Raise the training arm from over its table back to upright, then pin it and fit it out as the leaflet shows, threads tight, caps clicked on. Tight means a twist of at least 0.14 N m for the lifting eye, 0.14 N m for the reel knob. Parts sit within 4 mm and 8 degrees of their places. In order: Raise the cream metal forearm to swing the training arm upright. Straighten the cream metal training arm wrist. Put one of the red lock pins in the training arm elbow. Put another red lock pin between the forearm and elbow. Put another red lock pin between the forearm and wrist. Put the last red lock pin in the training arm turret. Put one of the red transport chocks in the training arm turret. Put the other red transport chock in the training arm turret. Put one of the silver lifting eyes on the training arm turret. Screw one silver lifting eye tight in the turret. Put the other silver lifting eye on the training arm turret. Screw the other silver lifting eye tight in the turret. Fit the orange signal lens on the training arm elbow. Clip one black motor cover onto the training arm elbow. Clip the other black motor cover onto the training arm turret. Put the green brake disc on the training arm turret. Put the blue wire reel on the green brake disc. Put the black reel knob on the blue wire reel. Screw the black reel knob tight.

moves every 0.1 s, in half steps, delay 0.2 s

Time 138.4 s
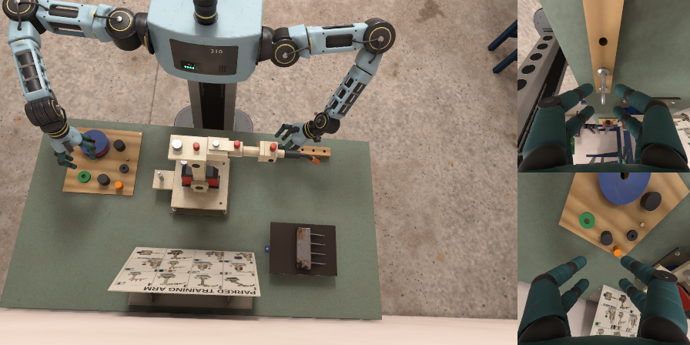C570 R386784355514597478585500553045t519469631i519531631m481530631r481470631e357723440 L555811389443582502496500400028t518522631i519478631m481478631r481522631e610709432

L500536502t500496500i500505500m500505500r500495500
L500530502
L500522502t500496500i500505500m500505500r500495500
L500512502t500496500i500505500m500505500r500495500
Lt500496500i500505500m500505500r500495500
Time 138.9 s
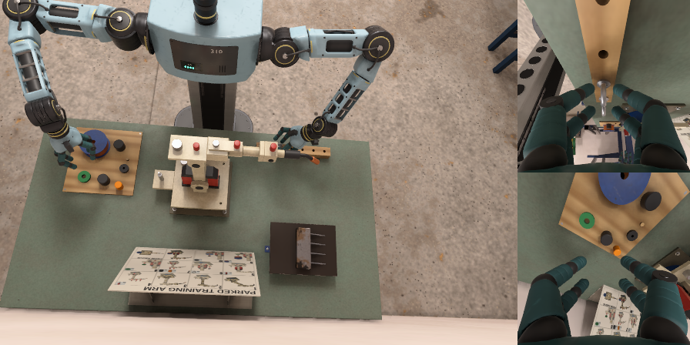C570 R386784355514597478585500553045t519469631i519531631m481530631r481470631e357723440 L555818389443582503495500400022t518519631i519481631m481481631r481519631e611714429

Lt500496500i500505500m500505500r500495500
Lt500496500i500505500m500505500r500495500
L500500502t500496500i500505500m500505500r500495500
Lt500496500i500505500m500505500r500495500
Lt500496500i500505500m500505500r500495500
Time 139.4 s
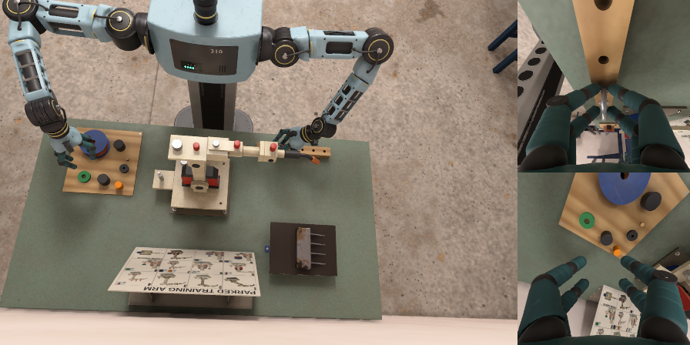C570 R386784355514597478585500553045t519469631i519531631m481530631r481470631e357723440 L555820389443582503495500400009t518513631i519488631m481488631r481512631e611715429

Lt500499499i500504498m500504498r500496498
Lt500494497i500512494m500512494r500488494
Lt500489494i500519489m500519489r500481489
Lt500491496i500515493m500515493r500485493
Li500514493m500514493
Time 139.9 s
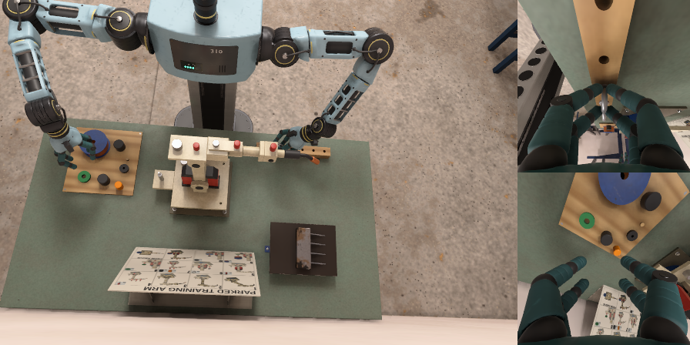C570 R386784355514597478585500553045t519469631i519531631m481530631r481470631e357723440 L555820389443582503495500400003t518511631i519492631m481492631r481509631e611715429

L500492502
L500482502
L498464500
L496446494
L483428483
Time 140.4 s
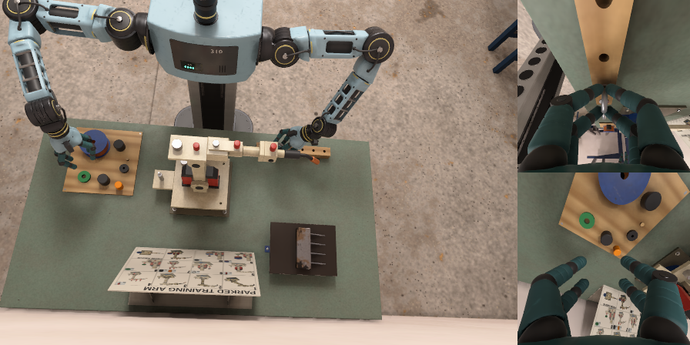C570 R386784355514597478585500553045t519469631i519531631m481530631r481470631e357723440 L555817389443582503496500400001t519510630i519492630m481493630r481508630e611713430

L468416465t500491496m500515492r500485492
L445418443t500489495i500517491m500517491r500483491
L426428421t500488495i500519490m500519490r500481490
L411448404t500487494i500520489m500520489r500480489
L405464394t499490495i500517491m500516491r500483491
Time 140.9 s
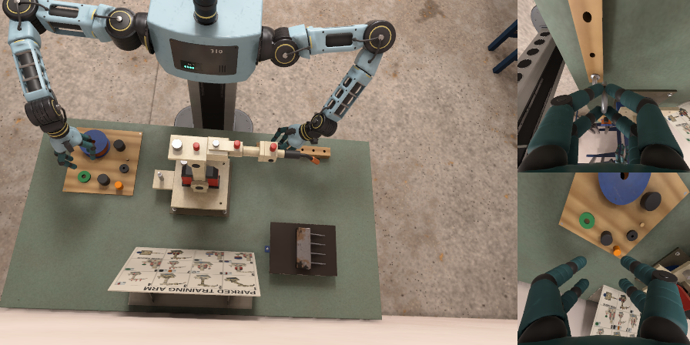C570 R386784355514597478585500553045t519469631i519531631m481530631r481470631e357723440 L549804383443582503495500400001t519509630i519493630m481493630r481507630e610709432

L399478387t499491497i500515493m500514493r500486493
L392488381498498502500t499490495i500517491m500516491r500483491
L390496381t500488495i500519490m500519490r500481490e453648386
L392500383t500487494i500520489m500519489r500480489
L390506383
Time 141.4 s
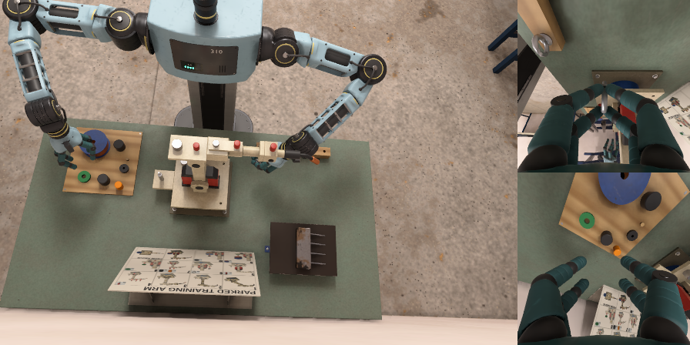C570 R386784355514597478585500553045t519469631i519531631m481530631r481470631e357723440 L530798361443582504495501400001t519509630i519492630m481493630r481507630e611731417

L390510383
L397516391498498500500
L407520404
L428524427
L452526450
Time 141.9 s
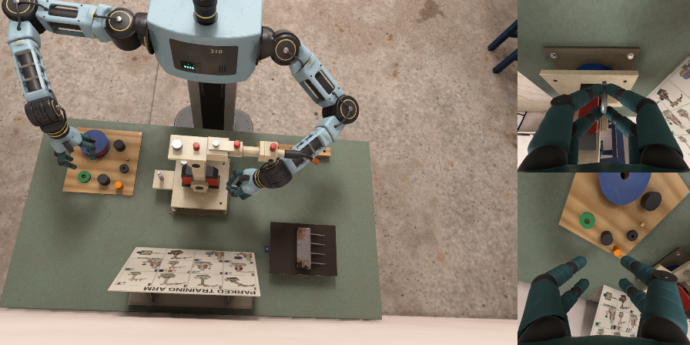C570 R386784355514597478585500553045t519469631i519531631m481530631r481470631e357722440 L508800337442582504495501400000t519509630i519492630m481493630r481507630e594753393

L473524473
L489520488
L498514496
Lt499490495i501517491m501516492r501484491
Lt499492497i501514493m501513494r501487493
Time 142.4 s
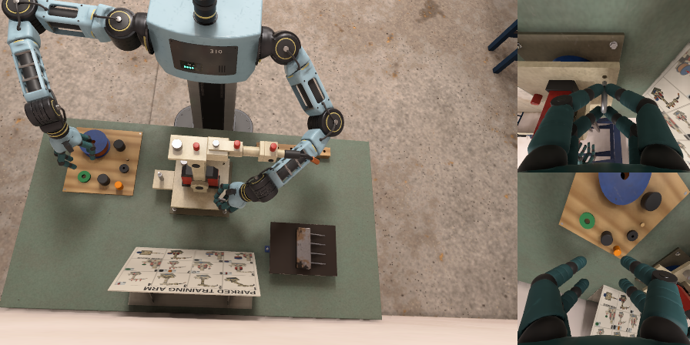C570 R386784355514597478585500553045t519469631i519531631m481530631r481470631e357722441 L500804329442582503496501400000t519509630i519492630m481493630r481507630e583758384

Li501514493m501513494r501487493
Li501514493r501487493
Li501514493m501513493
hold
L500500502500498500500
hold
L500504504502496500500
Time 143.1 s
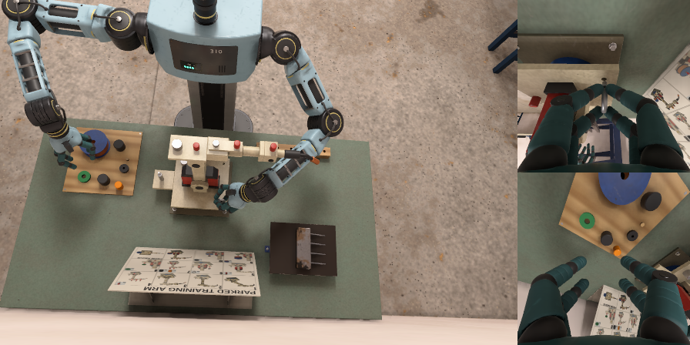C570 R386784355514597478585500553045t519469631i519531631m481530631r481470631e357722441 L500805328443582503496500400001t519510630i519492630m481493630r481507630e583758384

L502506504
L502510502502498502500
L502510502502498502500
L500508502
L500504502
